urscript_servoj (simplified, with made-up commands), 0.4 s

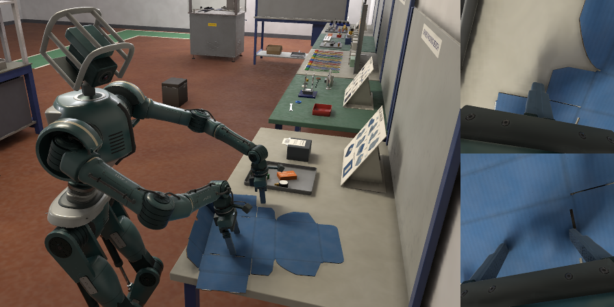R joints 67 19 -93 82 55 -72 71, 514 -49 17, 27 0 -96, -1 -100 0, 109. L joints 69 27 -84 58 71 -71 35, 600 224 24, 14 2 -99, 3 -100 -1, 0. Torso joints 429. Base. Camera 631 -1226 903, -11 90 -42, 99 12 1
right: servoj([1.1768, 0.3248, -1.6233, 1.4344, 0.9587, -1.2509, 1.2372])
right: rq_move(2)
left: servoj([1.1977, 0.4796, -1.4678, 1.0172, 1.2311, -1.2320, 0.6053])
left: rq_move(255)
set_torso([0.429])
set_base([0.000, 0.000, 0.0000])

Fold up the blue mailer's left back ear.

right: servoj([1.1448, 0.3303, -1.6329, 1.3978, 0.9604, -1.2012, 1.2104])
right: rq_move(0)
left: servoj([1.1778, 0.4536, -1.4685, 0.9674, 1.2240, -1.2061, 0.5871])
set_torso([0.428])
